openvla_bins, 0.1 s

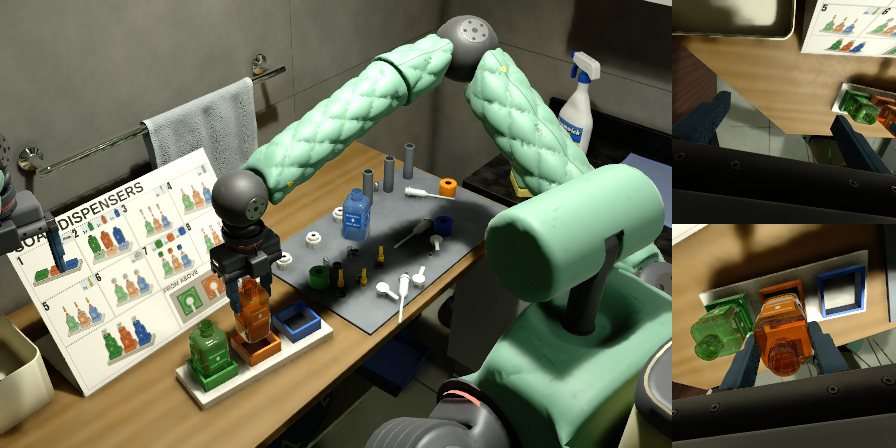R -148 127 1194, 1 80 59, 79 -37 49, 51. L -451 79 977, 1 81 59, 80 -36 49, 110. Camera 1776, -1 -81 -59

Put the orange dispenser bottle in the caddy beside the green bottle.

128 132 131 126 126 127 110 128 128 128 128 128 128 255
